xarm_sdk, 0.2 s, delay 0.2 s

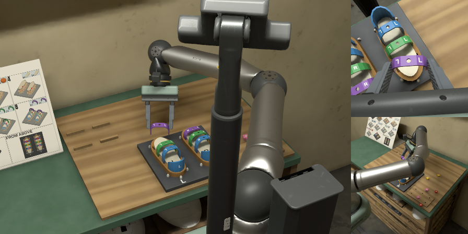R 530 20 106, -52 26 -81, 44 90 0, 58. Base. Camera -688 532 1141, 72 -33 -61, -42 -91 -1
arm.set_servo_cartesian([529.6, 20.2, 105.9, 179.8, -35.8, 153.9])
arm.set_gripper_position(445)
base.move(0.0, 0.0, 0.0)

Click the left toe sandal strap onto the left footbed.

arm.set_servo_cartesian([517.8, 23.9, 83.8, 179.2, -45.0, 179.2])
arm.set_gripper_position(368)
base.move(0.0, 0.1, 0.0)
